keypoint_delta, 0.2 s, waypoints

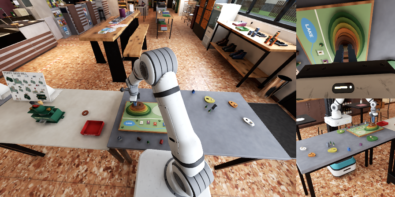R -106 636 518, 0 100 0, 6 0 100, 12. Base. Camera 746, 0 74 67, 100 0 0

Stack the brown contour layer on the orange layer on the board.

R499506501500500505500501496 B500500500
